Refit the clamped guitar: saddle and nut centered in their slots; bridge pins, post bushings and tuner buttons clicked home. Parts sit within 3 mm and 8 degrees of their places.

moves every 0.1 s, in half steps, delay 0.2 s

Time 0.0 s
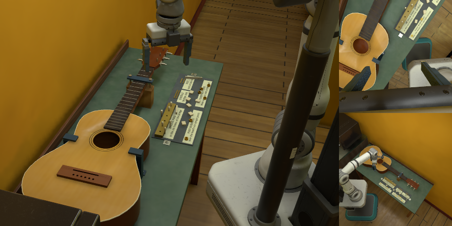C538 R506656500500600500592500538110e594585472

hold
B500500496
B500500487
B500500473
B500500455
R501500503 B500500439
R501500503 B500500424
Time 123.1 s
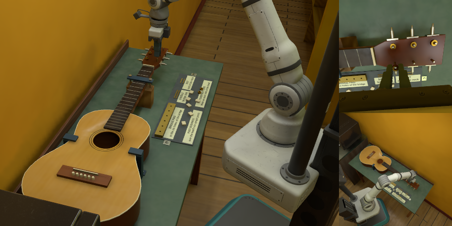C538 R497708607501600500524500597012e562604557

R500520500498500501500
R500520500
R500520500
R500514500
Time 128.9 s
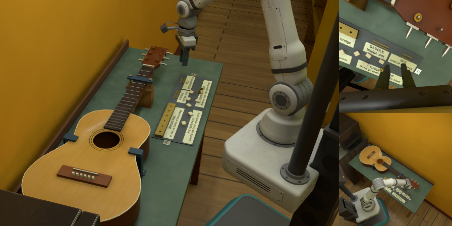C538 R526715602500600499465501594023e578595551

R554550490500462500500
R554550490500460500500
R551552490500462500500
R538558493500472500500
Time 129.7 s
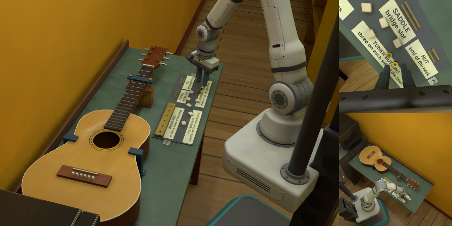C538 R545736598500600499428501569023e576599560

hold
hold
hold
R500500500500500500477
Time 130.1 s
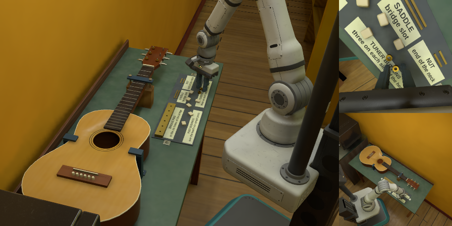C538 R545740598500600499428500569023e575600562

hold
hold
hold
hold
hold
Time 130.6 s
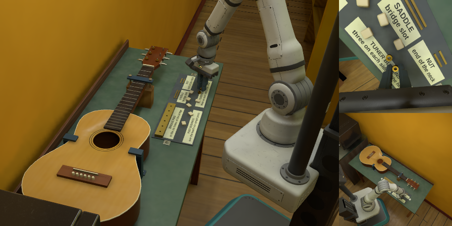C538 R545740598500600499428500569012e575601562

R500490500
R500472500
R488454504502508499500
R470442514502524499500
R455440521500534500500
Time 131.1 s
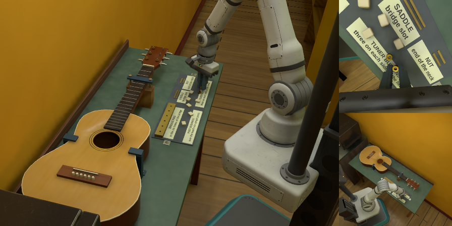C538 R544736598500600499428500569012e577598559

R449442523500538500500
R449444523500540500500
R448444521500540500500
R449444523498540501500
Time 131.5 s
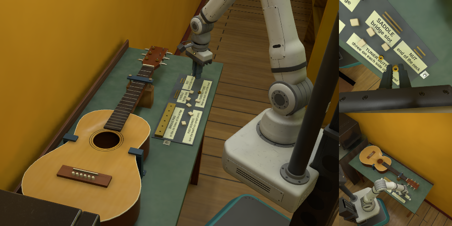C538 R536724602500600500446500584012e577597555

R447446524500540500500
R446452525500540500500
R440460525500540500500
R440470527500540500500
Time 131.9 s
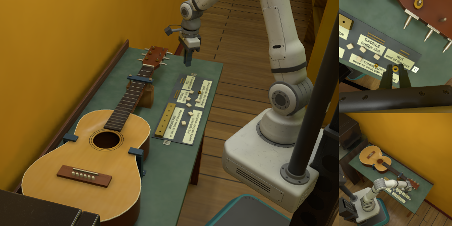C538 R525713607501600500472501596012e575597554

R436480528500540500500
R431490529500540500500
R430496530501540502500
R438498529501534502500
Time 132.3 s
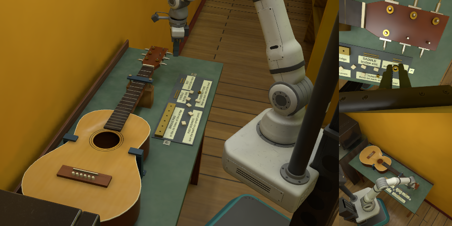C538 R512708613501600499501501600012e568602558

R455500521501524502500
R474500513500514500500
hold
R498498501
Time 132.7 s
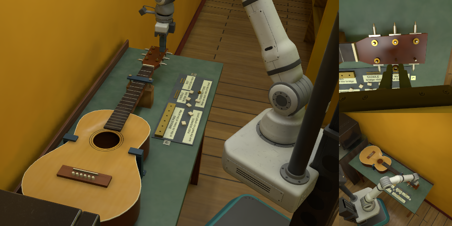C538 R501708618501600499522500598012e562607562

hold
hold
R500510500
R499518498
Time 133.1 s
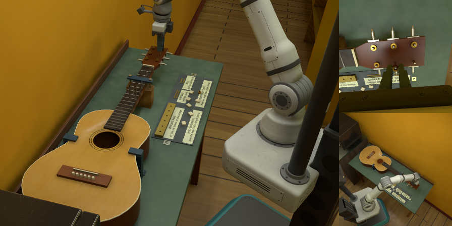C538 R500707618501600499523500597012e562607562

R499522498
R500520500
R502520499
R502520499
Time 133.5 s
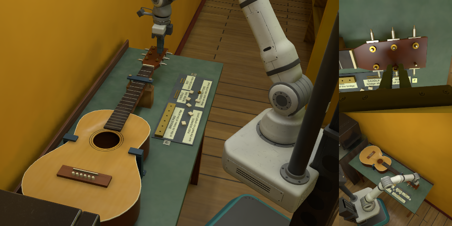C538 R500711618501600499523500597012e561608563

R500512500
hold
hold
R500510500
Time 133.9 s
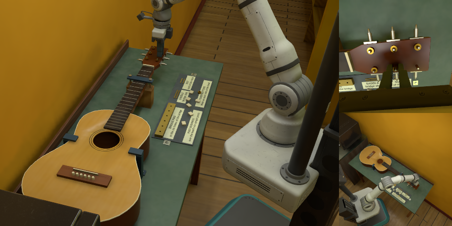C538 R500714618501600499523500597012e560609564

R500516500
R500524500
R500532500498502501500
R500538500
R500544500499500498500
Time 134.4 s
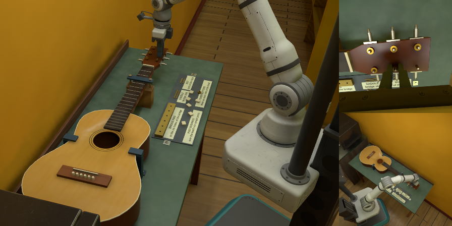C538 R500714618500600500523500597012e560609564

hold
hold
R502530499
R502518499
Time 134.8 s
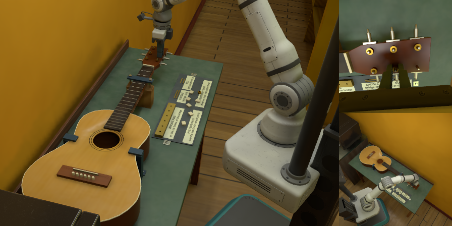C538 R500715618500600500524500597012e560609564

R502504499
R502494499
R502492499
R500492500
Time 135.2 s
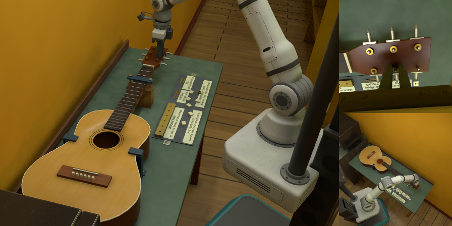C538 R500715618500600499524501597012e560609564

hold
hold
R500500500500500500510
R500500500500500500509
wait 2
